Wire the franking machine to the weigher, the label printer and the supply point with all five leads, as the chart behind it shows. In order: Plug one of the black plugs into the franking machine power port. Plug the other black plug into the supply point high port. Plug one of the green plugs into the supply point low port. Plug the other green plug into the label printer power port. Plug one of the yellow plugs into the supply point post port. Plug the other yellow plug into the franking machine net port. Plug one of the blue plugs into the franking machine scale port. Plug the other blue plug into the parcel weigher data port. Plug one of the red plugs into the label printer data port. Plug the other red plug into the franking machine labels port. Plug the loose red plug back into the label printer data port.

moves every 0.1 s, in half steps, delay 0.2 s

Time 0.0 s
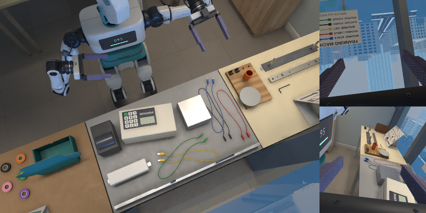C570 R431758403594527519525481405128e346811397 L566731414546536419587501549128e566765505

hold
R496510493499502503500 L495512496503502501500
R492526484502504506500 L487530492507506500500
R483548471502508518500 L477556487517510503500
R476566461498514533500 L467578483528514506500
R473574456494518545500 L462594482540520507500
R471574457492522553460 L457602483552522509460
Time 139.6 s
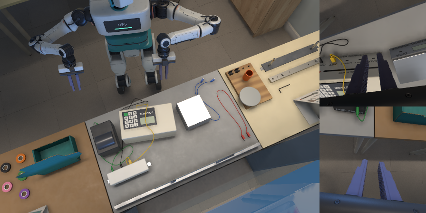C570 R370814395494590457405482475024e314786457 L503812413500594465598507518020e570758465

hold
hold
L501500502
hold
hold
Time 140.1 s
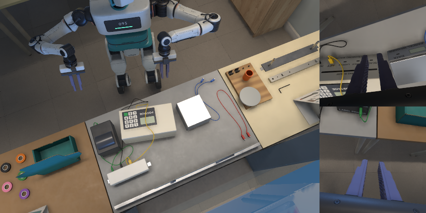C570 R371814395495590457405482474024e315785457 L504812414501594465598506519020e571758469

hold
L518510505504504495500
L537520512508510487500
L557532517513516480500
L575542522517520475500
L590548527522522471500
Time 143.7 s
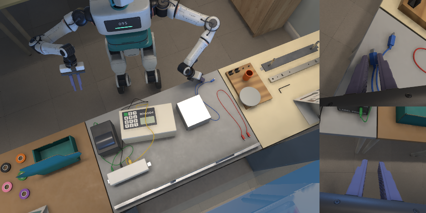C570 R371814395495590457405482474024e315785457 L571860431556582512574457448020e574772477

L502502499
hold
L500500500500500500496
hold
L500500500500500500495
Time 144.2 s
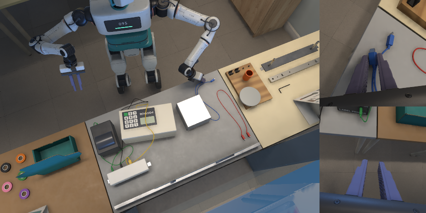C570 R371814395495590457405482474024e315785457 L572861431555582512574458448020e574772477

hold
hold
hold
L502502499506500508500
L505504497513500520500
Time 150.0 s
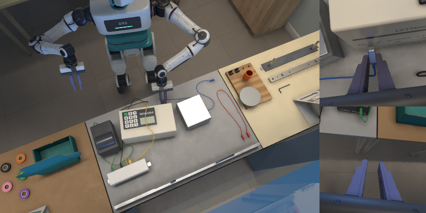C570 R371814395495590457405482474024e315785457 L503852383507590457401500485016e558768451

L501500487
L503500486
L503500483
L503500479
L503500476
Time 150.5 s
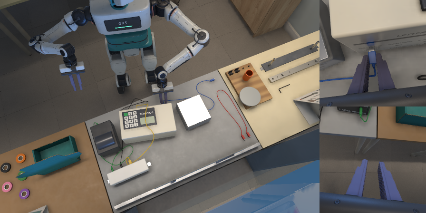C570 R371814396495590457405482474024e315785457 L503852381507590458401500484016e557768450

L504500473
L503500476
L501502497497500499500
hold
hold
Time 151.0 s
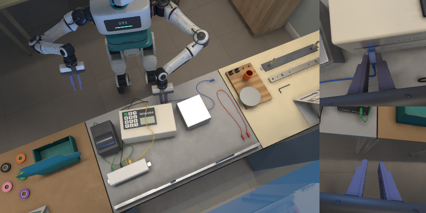C570 R371814396495590456405482474024e315785457 L503852380507591459401501485016e556768449

hold
hold
hold
L498500501497500499500
L498500504
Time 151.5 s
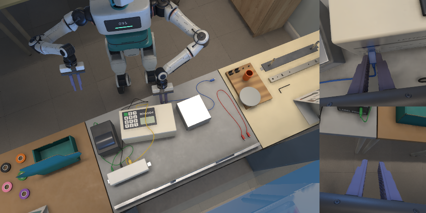C570 R371814396495590457405482474024e315785457 L503852380507590458401501485016e556768450

hold
hold
hold
L498500504501500502514
hold
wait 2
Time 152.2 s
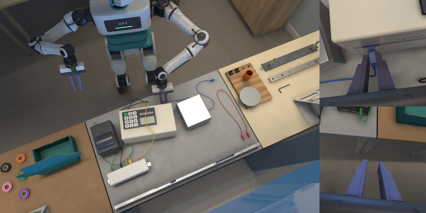C570 R371814395495590457405482474024e315785457 L503853380507590457401501485016e556768450

hold
hold
hold
hold
L504492507500498500500
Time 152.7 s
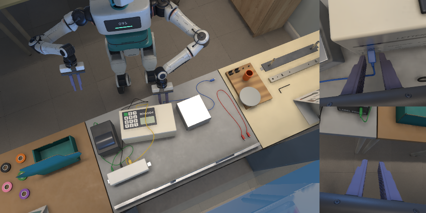C570 R371814395495590457405482474024e315785457 L503853380507590457401500485030e557768450

L509476518503494501500
L527470530508484504500
L555474540513470508500
L581484550517458511500
L596492554519448511500
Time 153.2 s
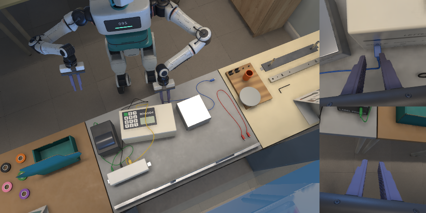C570 R371814395495590457405482474024e315785457 L507848385509592461403499476030e559766453

L604500556523442509490
L607502556523438506500
L607502556523438502500
L607500556523440499500e517492529
L606500555524440493500e512492518
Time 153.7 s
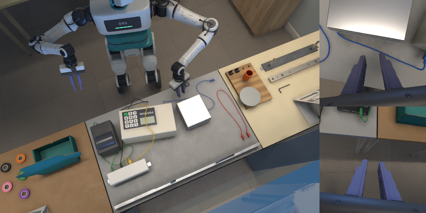C570 R371814395495590457405482474024e315785457 L534846400515598485429500430030e569764467

L603500554525442491500e507498510
L603500554524442486500e504502502
L602500553524444482500e498502494
L602500553526446478500e495502484
L599500552527446475500
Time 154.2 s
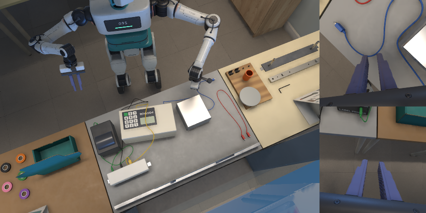C570 R371814396495590457405482474024e315785457 L566846417522595521483525405020e572764472

L590506546524452475500
L573516538520464475500
L551522526514476481500
L528526513507488488500
L511520505501496494500
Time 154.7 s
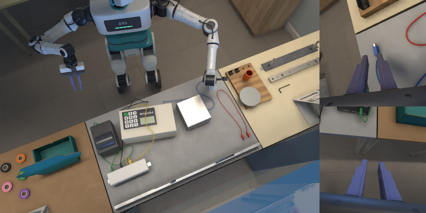C570 R371814395495590457405482474024e315785457 L586849428525584548525542413020e570766467

L503510501
hold
hold
hold
L507512500
L512526499501500497500
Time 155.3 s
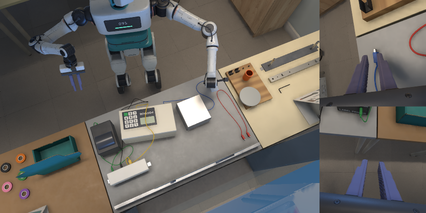C570 R371814395495590457405482474024e315785457 L589852429526582550530543415020e568768465

L507530500
L501526502
L499518503
L499514503
L498510501
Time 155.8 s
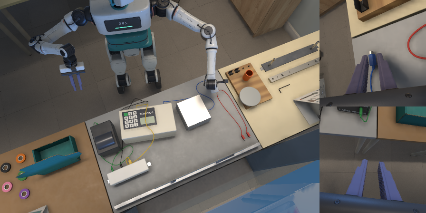C570 R371814395495590457405482474024e315785457 L590858429527582551531543415020e567771463

L498508501
L499504506
L498502511
L496504512
L496506512
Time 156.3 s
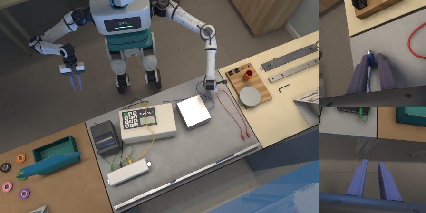C570 R371814395495590457405482474024e315785457 L590860430528582551531542415020e567772463

L496506512
L497506509
L499504506
L499500503
hold
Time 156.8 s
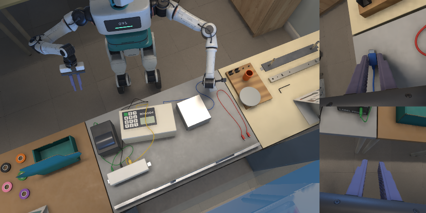C570 R371814396495590457405482474024e315785457 L589861433528582551530543415020e569772466

L500500500498500501497
L500500500498500501505
L500500500500500500500
hold
L500500500499500498509
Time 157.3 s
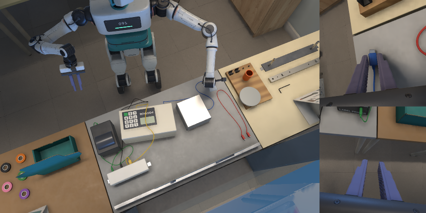C570 R371814395495590457405482474024e315785457 L589861434527582550530542414020e569772467

L499502503485500496490
L499502506472500490492
L500504507465500487500
L499508506463500488500
L498510501465500490509
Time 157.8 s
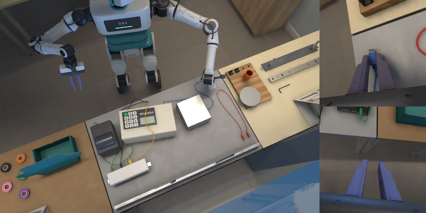C570 R371814395495590457405482474024e315785457 L589861434531586541532531410017e573770474

L498510501468500492500
L500506500481500496500
L500504500
L500504500
L500504500501498502492
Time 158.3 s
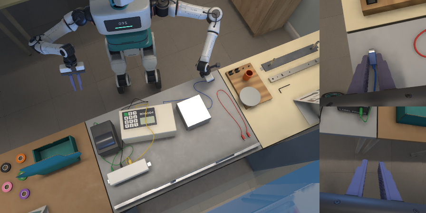C570 R371814396495590457405482474024e315785457 L588862435540590514533500406017e578768490

L500504500500500500492
L500504500500500500492
hold
hold
hold
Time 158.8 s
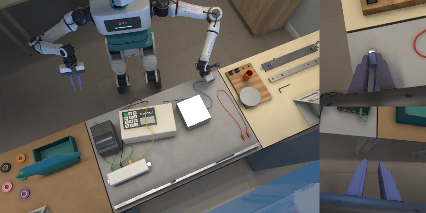C570 R371814396495590457405482474024e315785457 L588862435541590513533499406017e578768491

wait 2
L493486497502504503500
L483470489503512505500
L465466475500526507500
L445472464499542510500
L430478455501552512500
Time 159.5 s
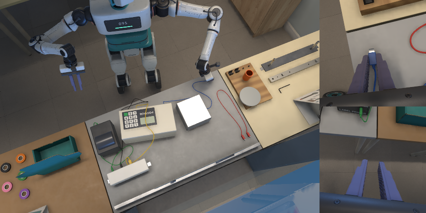C570 R371814395495590457405482474024e315785457 L586858433539591511527501404016e578767492

L421482449501558512500e499490484
L417484447499560510500e496488476
L418486449498562508500
L418488449496562505500
L418486449495562503500
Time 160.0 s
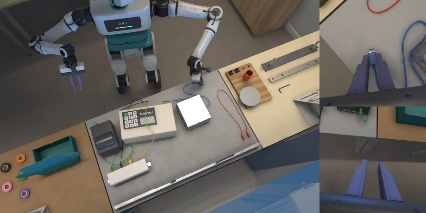C570 R371814395495590457405482474024e315785457 L565852420531595493475501403016e578765489

L418486449494560499500
L418486449493560497500
L415486448494562494500
L420490448493560493500e485494455
L432504456492548491500e482496459
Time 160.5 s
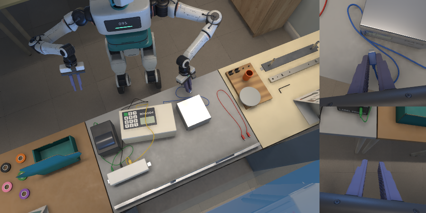C570 R371814395495590457405482474024e315785457 L543849406521594473425497433016e575764480

L450516464493536493500
L471524478495522496500
L490524488497510499500
L498516497
L500506500
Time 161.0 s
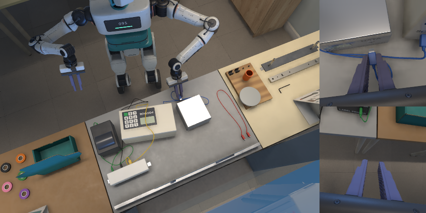C570 R371814395495590457405482474024e315785457 L529852396515591461407500464016e571765470

L500500500500500500500
hold
L502498499
L504498495
L505498489497500499500
L504498488494500499500
L505498489
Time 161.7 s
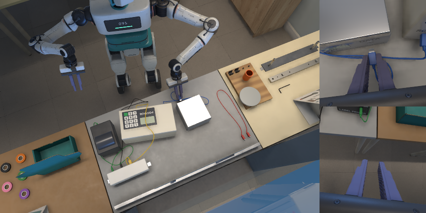C570 R371814395495590457405482474024e315785457 L529853395515591461407500464016e571766469

L503498491
L502500489
L504500488499500498500
L505500489
L506500487
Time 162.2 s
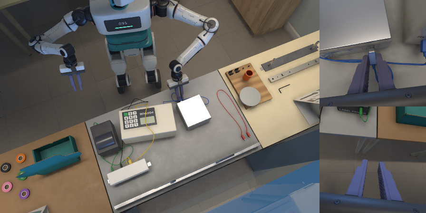C570 R371814395495590457405482474024e315785457 L530852392515590459407500464016e570766469

L506500484
L508500483
L508500480
L511500476
L511500473
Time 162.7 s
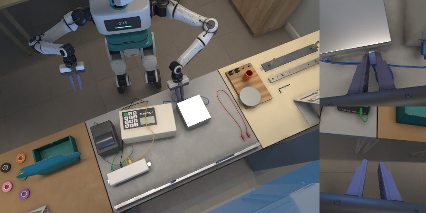C570 R371814396495590456405482474024e315785457 L531852391516590460407500465016e570766468

L502502499500500500500
L502500499497500499500
hold
hold
hold
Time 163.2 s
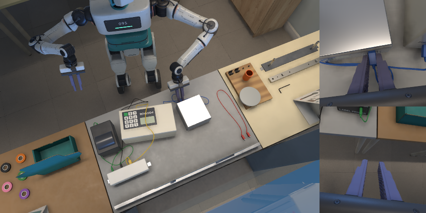C570 R371815395495590457405482474024e315785457 L531852390516590460407500464016e570766468

hold
L501500502497500499500
L501500504
hold
hold
hold
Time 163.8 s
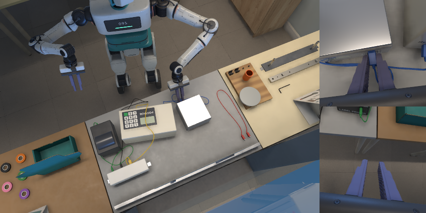C570 R371815395495590457405482474024e315785457 L531853390515590458407500464016e570766468

L500500500500500500500
hold
hold
hold
L501500502500500500514
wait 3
L498494504
